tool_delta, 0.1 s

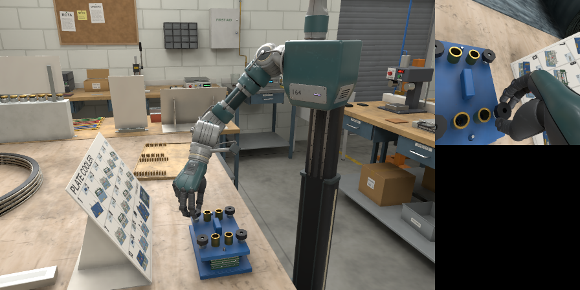R -66 454 765, 1 100 -1, -45 0 -89, 22, tips 15 27 125, 24 65 125, 6 63 125, -10 43 56, -22 41 51. Base. Camera 545, 0 32 95, 100 0 0

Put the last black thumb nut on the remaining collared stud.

R498500502500500538486t500502499r500500500l500500500
